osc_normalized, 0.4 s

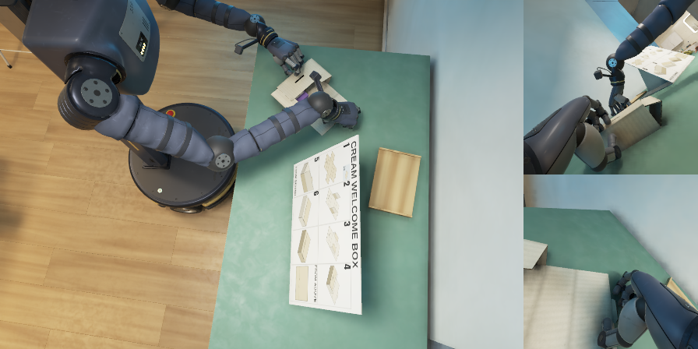R 667 -47 -3, -7 4 -100, 96 28 -5, 28, tips 16 16 107, 16 75 108, 6 43 74, -10 40 66, -22 39 60. L 518 90 34, 54 -53 -65, -47 45 -76, 8, tips 17 -31 106, 18 -64 108, 6 -44 74, -10 -40 66, -21 -39 60. Base. Camera 500 -581 1121, -7 28 -96, 100 5 -5

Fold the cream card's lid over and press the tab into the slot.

[-0.037, 0.050, 0.001, 0.061, 0.058, 0.002, 0.39, 0.000, 0.000, 0.000, 0.002, 0.014, 0.000, 0.000, 0.000, 0.000, 0.000, 0.000, 0.000, 0.000, 0.000, 0.000, 0.000, 0.000, 0.000, 0.000, 0.000, 0.000, 1.00, 0.003, -0.016, -0.006, -0.001, 0.005, -0.006, 0.000, 0.000, -0.020, -0.001, 0.001, -0.021, -0.002, 0.000, -0.020, 0.000, 0.000, 0.000]
